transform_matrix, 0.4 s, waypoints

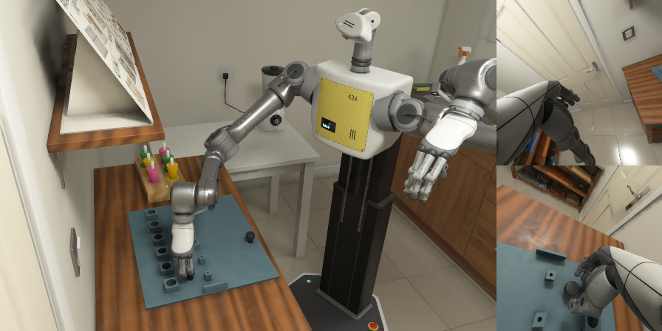R 725 -95 937, -17 -17 -97, 69 68 -24, 46, tips 14 20 134, 26 81 136, 7 82 135, -11 43 71. L 510 484 1426, 0 0 -100, -100 0 0, 104, tips 9 10 133, 25 -112 135, 7 -113 135, -11 -113 131. Base. Camera 1328 793 1901, -60 -63 -49, -73 68 2
right matrix: -0.700 0.693 -0.172 0.725 0.714 0.680 -0.167 -0.095 0.001 -0.240 -0.971 0.937; gripper: 0.046; thumb: 0.014 0.020 0.134; index: 0.026 0.081 0.136; middle: 0.007 0.082 0.135; ring: -0.011 0.043 0.071
left matrix: 0.000 -1.000 -0.002 0.510 -1.000 0.000 -0.002 0.484 0.002 0.002 -1.000 1.426; gripper: 0.104; thumb: 0.009 0.010 0.133; index: 0.025 -0.112 0.135; middle: 0.007 -0.113 0.135; ring: -0.011 -0.113 0.131
base: 0.000 0.000 0.000

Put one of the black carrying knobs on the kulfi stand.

right matrix: -0.700 0.693 -0.172 0.726 0.714 0.680 -0.167 -0.095 0.002 -0.240 -0.971 0.918; index: 0.026 0.080 0.136; middle: 0.007 0.081 0.135
